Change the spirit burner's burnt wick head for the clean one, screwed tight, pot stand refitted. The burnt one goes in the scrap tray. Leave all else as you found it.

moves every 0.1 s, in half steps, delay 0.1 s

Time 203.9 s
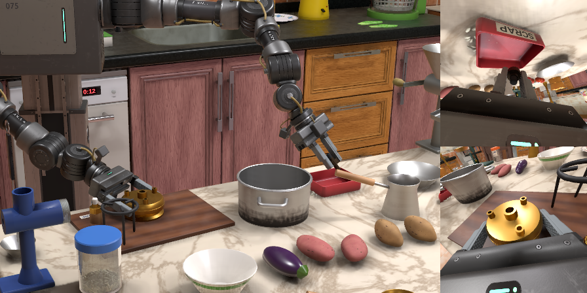C519 R456678661582533453450500413105e346623710 L579670709558577473571468562025e528582780

L498550499
L499532502e497518491
L499514502e499516502
L500506500500500500514e499514504
Le500502500
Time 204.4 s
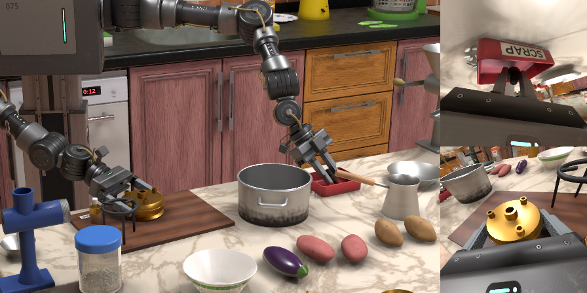C519 R456678661582533453450500413105e346623710 L578680709558577473571468562025e527586775

hold
hold
hold
hold
hold
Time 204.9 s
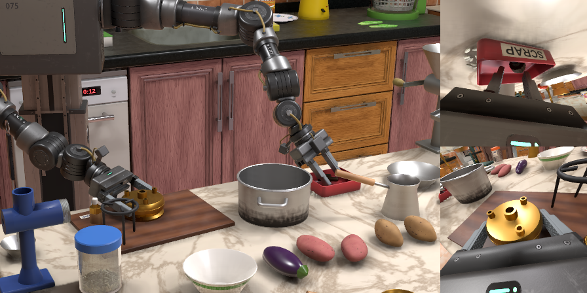C519 R456678661582533453450500413105e346623710 L579680709558577473571468562039e527587775

hold
hold
L499486502
L497470501
L494442498
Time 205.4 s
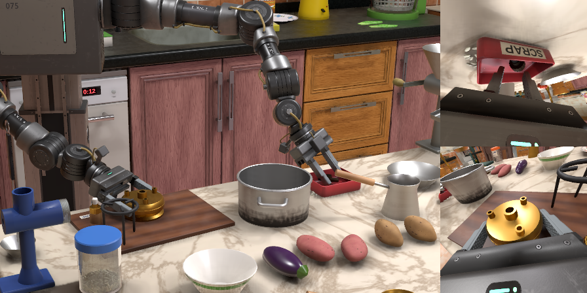C519 R456678661582533453450500413105e346623710 L579679709558577473571468562039e527586776

L487420494502502501500
L464410485508506503500
L439410476512512503500
L420420468517516504500
L414428464519518503500
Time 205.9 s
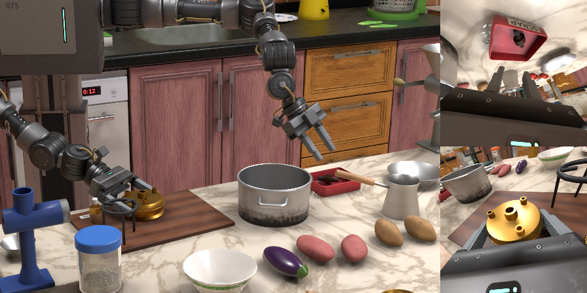C519 R456678661582533453450500413105e347623711 L570659706555579474575466556039e528581781

L403442459521522505500
L395454459520524506500
L391468458522524507500e481470432
L389478457522524507500e474460420
L386488455522526507500e467452413
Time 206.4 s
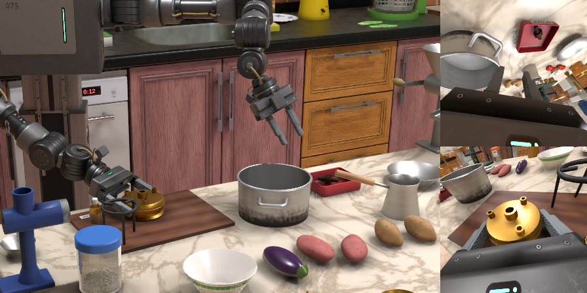C519 R456678661582533453450500413105e346623711 L543647695546586478587462532039e525573766

L383492455522526507500e460446413
L385496456520526509500e454446414
L386500457519526508500
L385504456518528509500e449468422
L383508455518528509500e443472420
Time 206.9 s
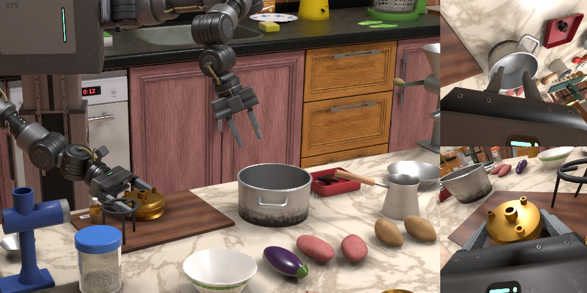C519 R456678661582533453450500413105e347623711 L518646685537591483593464508039e516563750

L386508455518528509500e439476423
L388512456515528510500e440490428
L389516457515528510500e439498433
L389518457514528512500e436506433
L388520456514530512500e434508437
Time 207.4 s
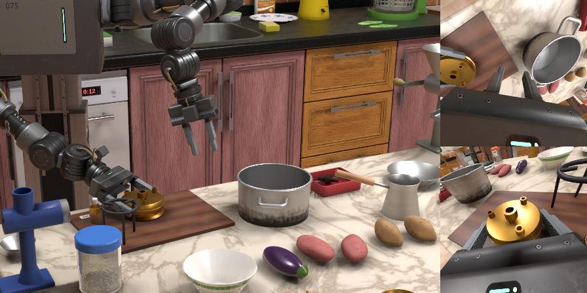C519 R456678661582532453450500413105e347623711 L490649674526596488594472481039e502559731

L386524457512530511500e432512440
L388526459512530511500e426516441
L389526457511528512500e424520444
L391524458509528511500e423516450
L391524458508528513500
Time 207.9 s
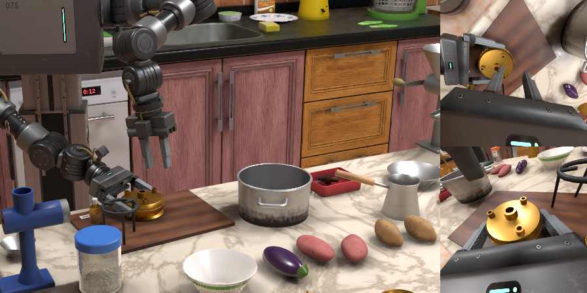C519 R456678661582533453450500413105e347623711 L459656662513599494587485453039e480563713

L389524457508530513500
L389526457508530513500
L394524460507528512500
L408520465505524511500
L433514474503518507500
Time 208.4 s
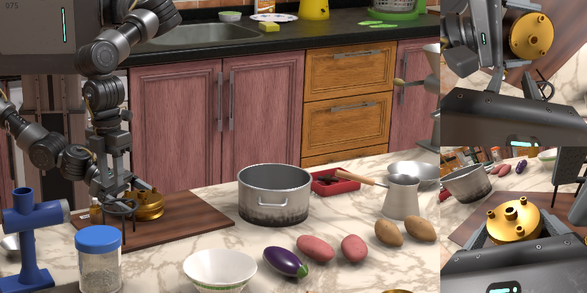C519 R456678661582533453450500413105e347623711 L435661653503600499575497434039e462568705

L458508484501512506500
L481506492
L495502497
L498500499
hold
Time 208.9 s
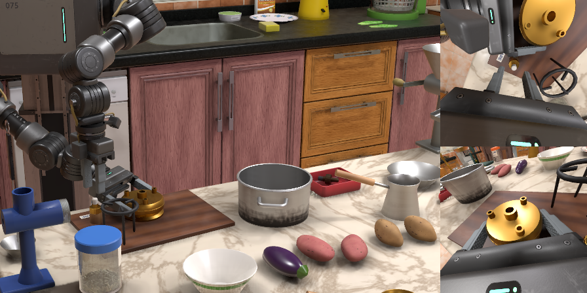C519 R456678661582533453450500413105e346623711 L427663650500600500570500429039e452572702

hold
hold
L500514500
L501530498
L501552498
L501562498
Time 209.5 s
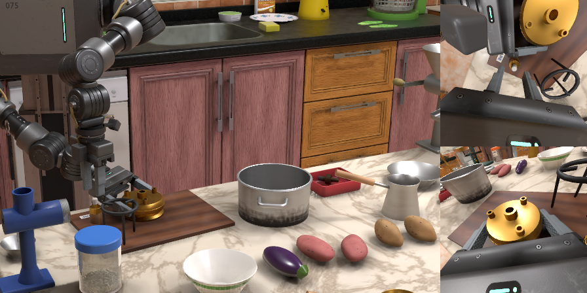C519 R456678661582533453450500413105e347623711 L427665650500600500570500429039e452574702

L500554500
L500536500
L500518500500500500500
L500508500
hold
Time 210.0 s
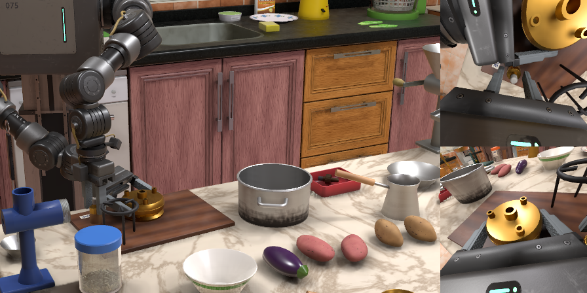C519 R456678661582533453450500413105e347623711 L427676650500600500570500429039e449582702

hold
L500500500500500500461
hold
hold
hold
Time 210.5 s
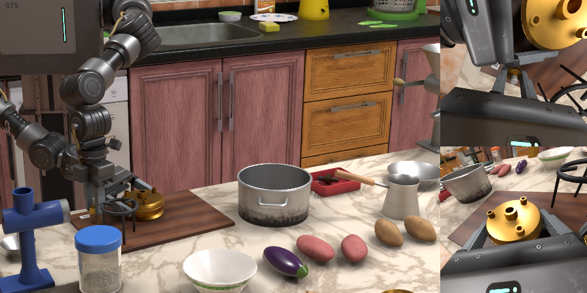C519 R456678661582532453450500413105e347623711 L427677649500600500570500429026e449582702

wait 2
L500490500
L500480500
L500460500500494500500
L500444500500488500500
L503428502500476500500
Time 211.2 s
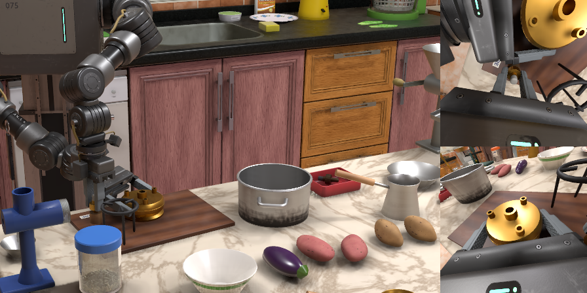C519 R456678661582532453450500413105e347623711 L427673649500600500571500430026e450579702

L510426507500468500500
L527438513500462500500
L546458521502460501500e557470516
L561480527502460501500e563470521
L570492532500460500500e570476525
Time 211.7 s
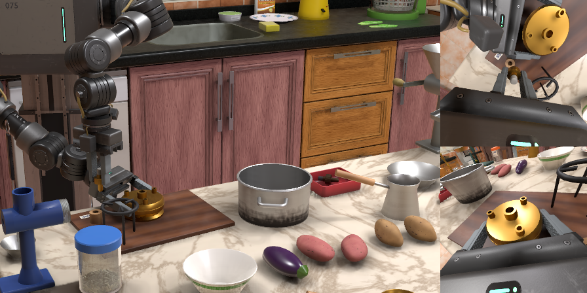C519 R456678661582533453450500413105e347623711 L432658652500600500587500451026e459570704

L575498536500460500500
L576500537500462500500
L571508534502464501500
L558518529500470500500
L534522518501482498500
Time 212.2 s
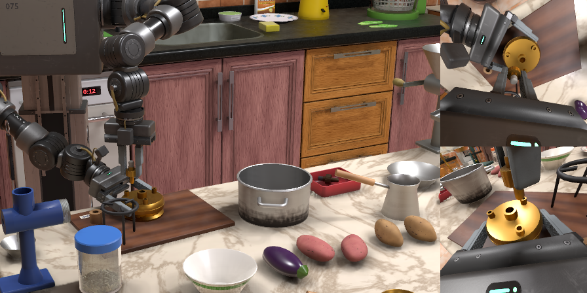C519 R456678661582533453450500413105e346624710 L450657660500600500598500483026e477568711

L513520506501490498500
L500512500500480500500
L498506499500462500500
L500500500500440500500e498498499
L500500500500428500500
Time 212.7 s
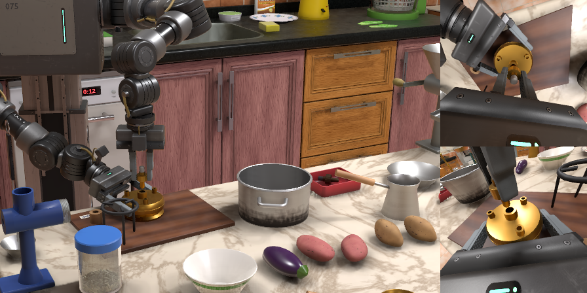C519 R456678661582533453450500413105e346623710 L454661662500600500600500503026e481572713

L498498499500436500500e500498500
L499500502500452500500
L500498500500474500500
L500500500500488500500
hold
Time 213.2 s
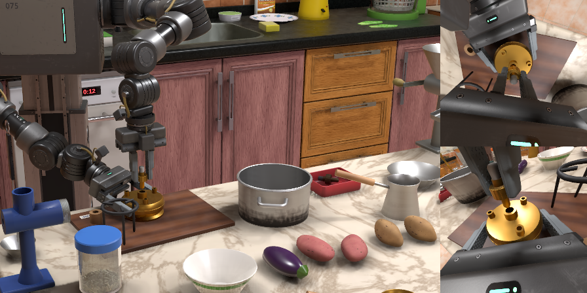C519 R456678661582533453450500413105e346623710 L454661662500600500588500548026e481572713

hold
hold
L500502500
L498504499500498500500
L498512499500492500500
L498518499500488500500
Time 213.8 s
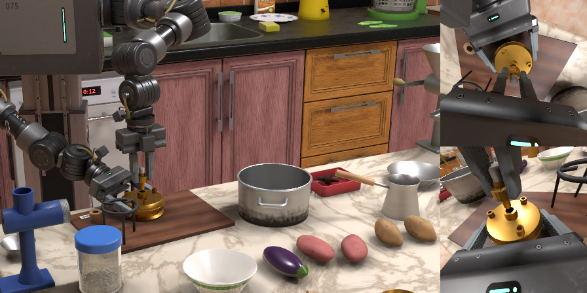C519 R456678661582533453450500413105e346623710 L454662662500600500587500550026e481572713

L500524500500484500500
L500524500500482500500
L500518500498486499500
L500512500498490499500
hold
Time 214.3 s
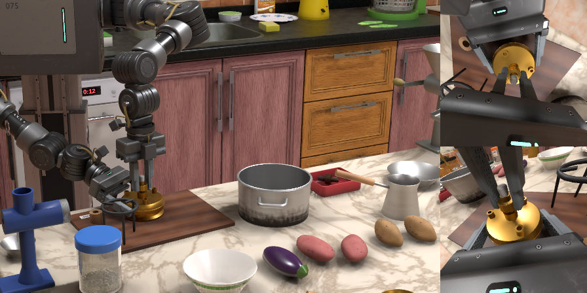C519 R456678661582533453450500413105e346623710 L454667662500600500580500560026e480576712

hold
hold
L500502500500528500500
L500502500500558500500
L500502500500590500500e492478497
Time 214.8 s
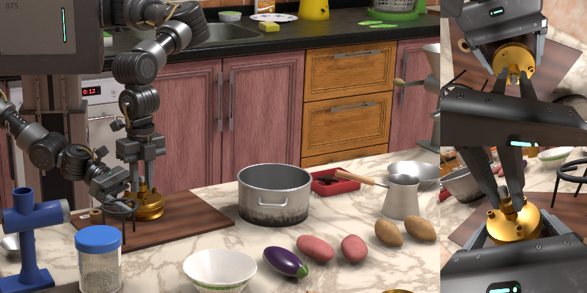C519 R456678661582533453450500413105e347623711 L454668662500600500588500547026e480576712

L500502500500608500500
L500502500500618500500
L500502500500622500500
L502502501500620500500
L502502501500620500500
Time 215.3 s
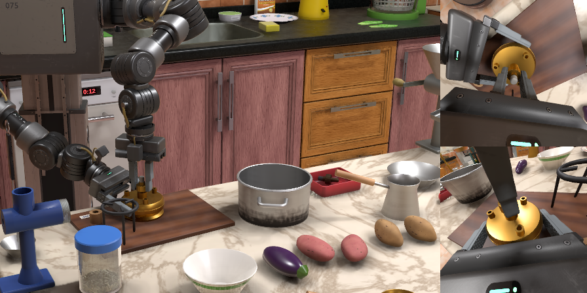C519 R456678661582533453450500413105e347623711 L454668662500600500588500452026e478571711

L502502501500620500500e494490498
L503502499500622500500e498498499
L503500499500620500500e498502499
L503500499500620500500e498502499
L503502499500620500500e500502500
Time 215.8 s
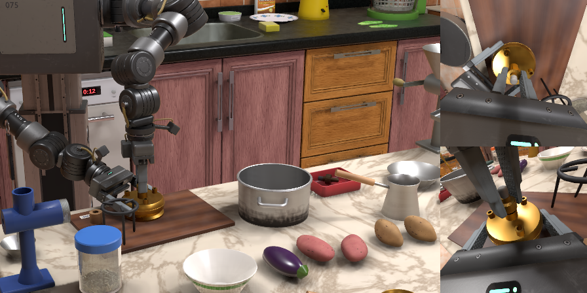C519 R456678661582533453450500413105e347623711 L454668662500600500503500400026e478569711

L503500499500622500500e498502499
L503500499498622499500
L503502499498622499500e500502500
L501500498498620499500
L501500498500620500500e498502499
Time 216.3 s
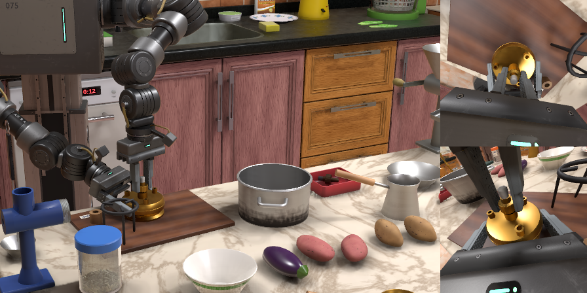C519 R456678661582533453450500413105e347623711 L454668662500600500416500446026e478569711

L501500498498622499500e498502499
L501500498498622499500e498502499
L501500498500620500500e498502499
L501500498500622500500e504508501
L499500497500622500500
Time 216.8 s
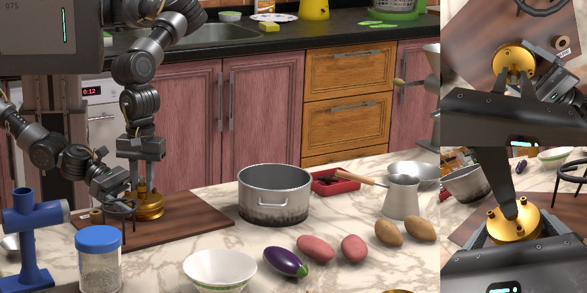C519 R456678661582533453450500413105e347623711 L454668662500600501407500536026e477569711

L500500500500620500500e502500501
L500500500500620500500e502500501
L498500499500620500500e502500501
L498500499500622500500
L498500499500618500500
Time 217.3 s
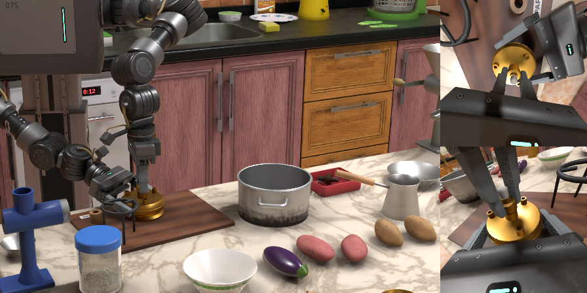C519 R456678661582532453450500413105e347623711 L454668662500600500484500599026e477569711

L499500502500602500500
L499500502500582500511
L499500502500548500500
hold
hold
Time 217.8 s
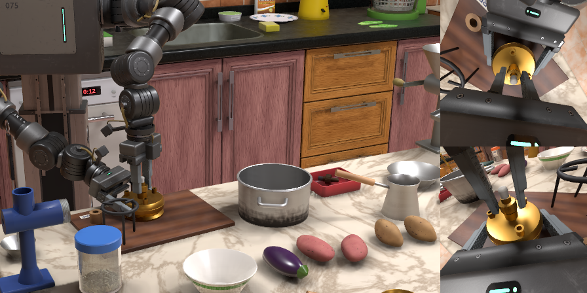C519 R456678661582533453450500413105e347623711 L454668662500600500550500587037e475565711

hold
hold
L500500500500472500500
L500500500500442500500
L500500500500412500500
L500500500500394500500
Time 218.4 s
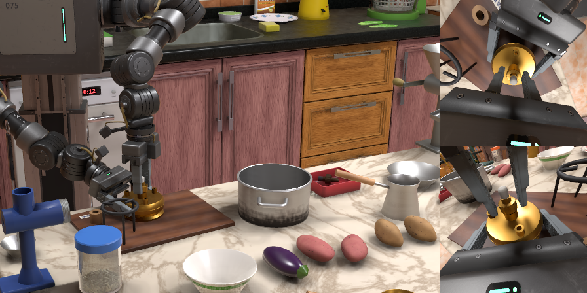C519 R456678661582533453450500413105e347623711 L454668662500600500518500598037e476567711

L500500500500384500500
L500500500500382500500
L500500500500382500500
L500500500500382500500
L500500500500380500500
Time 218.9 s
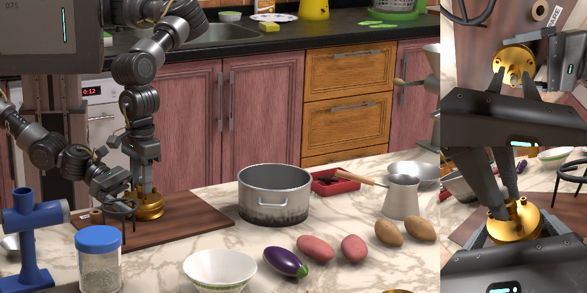C519 R456678661582533453450500413105e346623711 L454668662500600500427500568037e479574712

L500500500500380500500
L500500500500380500500e502504501
L500500500500382500500
L500498500500380500500e499496502
L499500502500380500500e502498501
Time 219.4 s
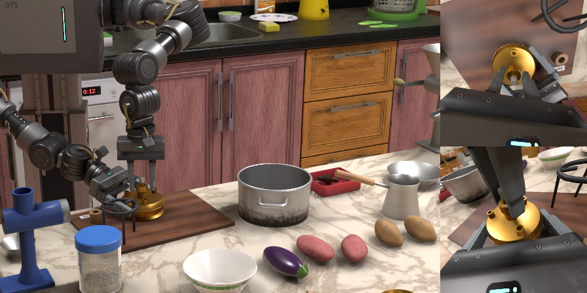C519 R456678661582533453450500413105e347623711 L454668662500600500401500483037e480576712

L500500500501382498500e499496497
L499500502501382498500e501500498
L500500500500380500500e502504501
L500500500500380500500e500498500
L500500500500382500500
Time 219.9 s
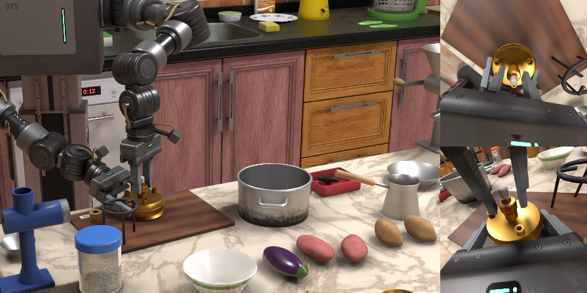C519 R456678661582533453450500413105e346623710 L454668662500600500472500404037e480576712

L500498500500380500500e500496500
L499500502500380500500
L500498500500380500500e500496500
L499502502500380500500e500500500
L501500498500382500500e498492499
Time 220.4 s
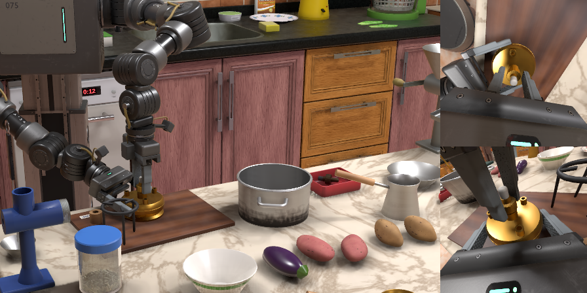C519 R456678661582532453450500413105e347623711 L454668662500600500568500426037e480576712

L500500500500382500500
L500498500500380500500e500500500
L499500502500380500500
L500498500500382500500
L500500500500398500500e503516499
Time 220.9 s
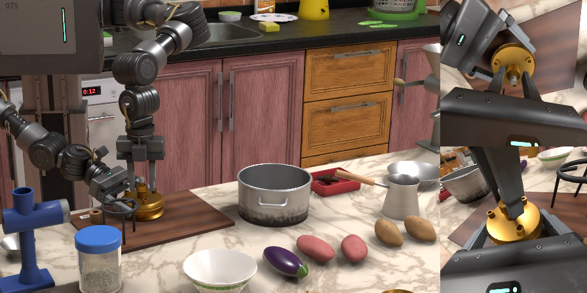C519 R456678661582533453450500413105e346623711 L454668662500600500600500509037e480577712

L500500500500422500500
L499500502500454500500
hold
L500500500
L498500499500502500463
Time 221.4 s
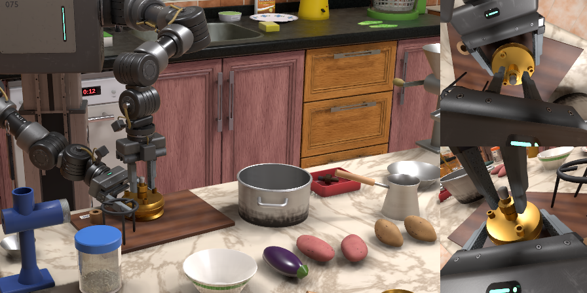C519 R456678661582533453450500413105e347623711 L454668662500600500584500554037e481580712

hold
hold
hold
hold
hold
L500500500500504500500
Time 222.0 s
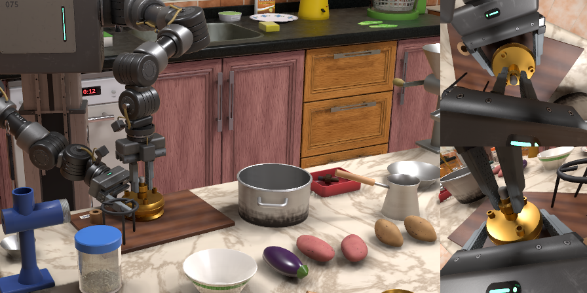C519 R456678661582533453450500413105e347623711 L454668662500600500585500553026e481580712

L500500500500526500500
L500500500500556500500
L500500500500588500500
L502500501500608500500e498476499
L502500501500618500500
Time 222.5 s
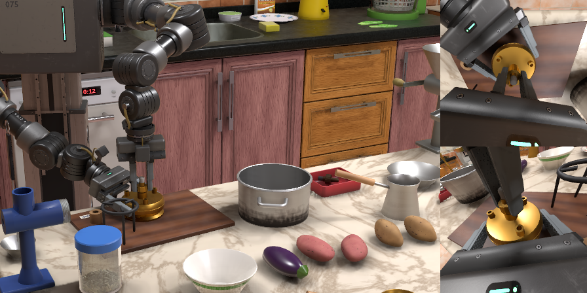C519 R456678661582533453450500413105e347623711 L454668662500600500600500502026e480577712

L502500501500620500500
L500500500500620500500e492474497
L500500500500622500500
L500500500500622500500
L500500500500622500500
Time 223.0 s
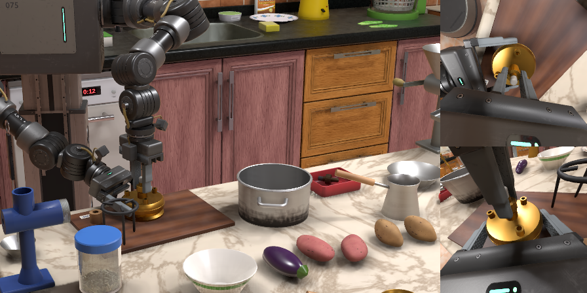C519 R456678661582533453450500413105e347623711 L454668662500600500553500415026e479571712

L500500500500622500500
L502500501500622500500e498498499
L500500500500622500500
L503500499500622500500e500504500
L502500501500622500500e500504500
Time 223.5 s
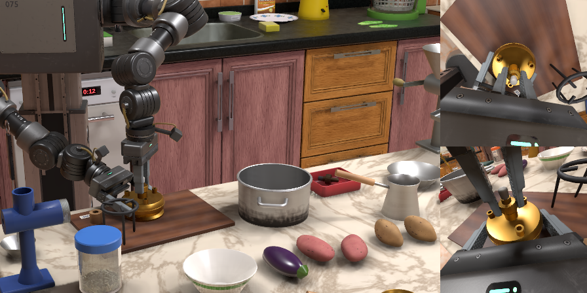C519 R456678661582533453450500413105e347623711 L454668662500600500453500411026e478569711

L500500500500620500500
L500500500500620500500e500500500
L500500500500622500500
L500500500500622500500e500502500
L500500500500620500500e500500500
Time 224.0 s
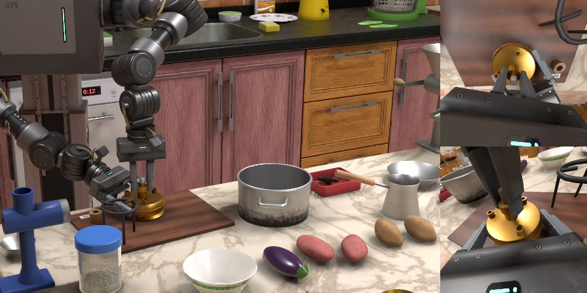C519 R456678661582533453450500413105e347623711 L454668662500600500401500485026e477569711

L500500500500620500500e502502501
L500500500500620500500e500502500
L500500500500622500500e506504502
L500500500500622500500
L500500500500622500500e502498501
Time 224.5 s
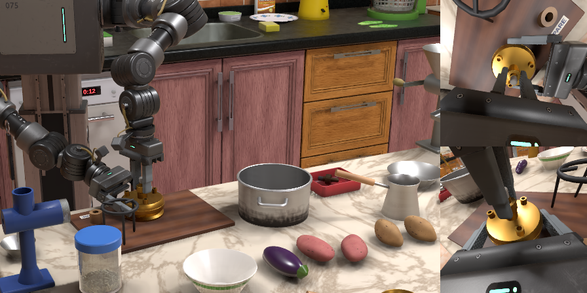C519 R456678661582533453450500413105e347623711 L454668662500600500437500578026e478570711

L500500500500620500500
L500500500500620500500
L500500500500618500500
L500500500500602500500
L500500500500582500511
